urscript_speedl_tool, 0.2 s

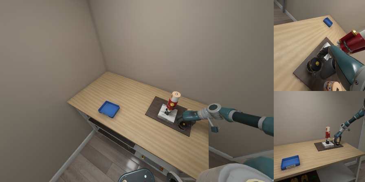R 341 646 289, -1 100 0, -95 -1 30, 56, tips 15 9 124, 24 81 126, 6 80 126, -10 43 56, -22 41 51. Base. Camera 713, 0 72 69, 100 0 0

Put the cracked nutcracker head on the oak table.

speedl(in_tool([0.004, -0.004, -0.240, -0.01, -0.01, 0.31]), a=5)
rq_move(71)
set_thumb([0.000, -0.013, 0.000])
set_index([0.000, 0.014, 0.000])
set_middle([0.000, 0.018, 0.000])
set_ring([0.000, -0.006, 0.026])
set_little([0.002, -0.010, 0.023])
set_base([0.000, 0.000, 0.00])
